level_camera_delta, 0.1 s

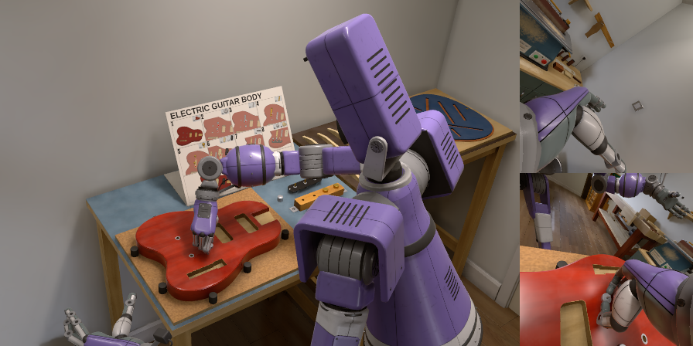R -87 1127 1215, 0 100 0, -11 0 -99, 6, tips 18 31 107, 18 62 109, 7 43 74, -10 40 66. L -257 872 766, -29 0 96, 95 -12 29, 96, tips 15 12 123, 21 -106 124, 4 -106 125, -13 -107 122. Base. Camera 1181, 3 58 81, 100 -5 0

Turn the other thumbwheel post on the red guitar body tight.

R500500500500516500499t500501498i501498498m500500500r500500499 L500500500 B500500500
